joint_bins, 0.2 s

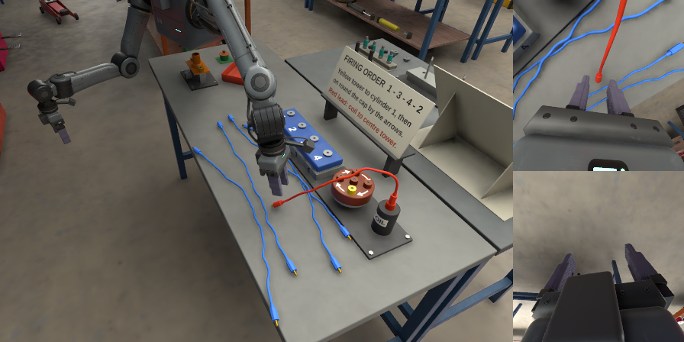R joints 26 -3 -6 73 2 -100 5, 577 -188 673, 0 0 -100, 0 -100 0, 94. L joints 138 38 122 83 13 38 60, 268 788 891, -9 17 -98, 91 42 -1, 34. Torso joints 300. Base. Camera 745 1220 1553, -49 -54 -69, -74 67 0

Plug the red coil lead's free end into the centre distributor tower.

128 128 128 128 128 128 128 255 128 130 129 127 128 129 130 74 128 128 128 128
